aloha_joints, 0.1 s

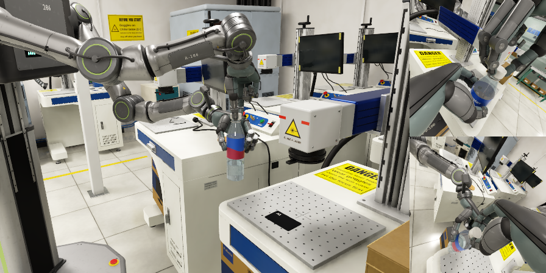R joints 67 6 42 49 -95 -70, 789 -37 1037, 0 0 -100, -2 100 0, 23, tips 17 35 147, 29 76 149, 7 76 148, -12 48 72, -25 48 64. L joints 32 -5 72 34 -46 32, 790 -37 935, 14 -85 -51, -98 -17 1, 46, tips 18 -22 148, 28 -85 149, 8 -87 149, -12 -51 67, -26 -50 61. Torso joints 824. Camera 907 -909 1236, -23 93 -29, 97 23 -3
[0.567, -0.094, 1.253, 0.589, -0.798, 0.552, 0.40, 0.018, -0.022, 0.148, 0.028, -0.085, 0.149, 0.008, -0.087, 0.149, -0.012, -0.051, 0.067, -0.026, -0.050, 0.061, 1.166, 0.101, 0.734, 0.851, -1.654, -1.229, 0.20, 0.017, 0.035, 0.147, 0.029, 0.076, 0.149, 0.007, 0.076, 0.148, -0.012, 0.048, 0.072, -0.025, 0.048, 0.064, 0.824]

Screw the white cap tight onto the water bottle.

[0.567, -0.095, 1.255, 0.586, -0.799, 0.554, 0.28, 0.022, -0.054, 0.140, 0.026, -0.069, 0.145, 0.007, -0.071, 0.143, -0.012, -0.051, 0.067, -0.026, -0.050, 0.061, 1.072, 0.088, 0.947, 0.774, -1.619, -0.972, 0.07, 0.021, 0.065, 0.136, 0.026, 0.060, 0.144, 0.006, 0.062, 0.143, -0.012, 0.049, 0.069, -0.025, 0.048, 0.062, 0.824]
